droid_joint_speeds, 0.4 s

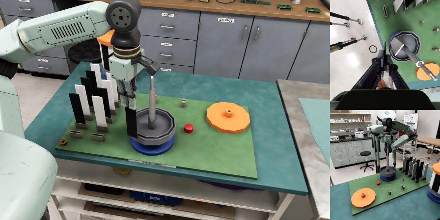R joints -44 121 57 107 49 108 22, 554 -135 245, -1 1 -100, 98 -18 -1, 3. Torso joints 601. Base. Camera 43 -368 693, 73 19 -65, 27 -96 3

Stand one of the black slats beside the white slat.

[0.15, -0.05, 0.02, -0.05, 0.07, 0.04, 0.01, 1.00, -0.001, 0.000, 0.000, 0.000]
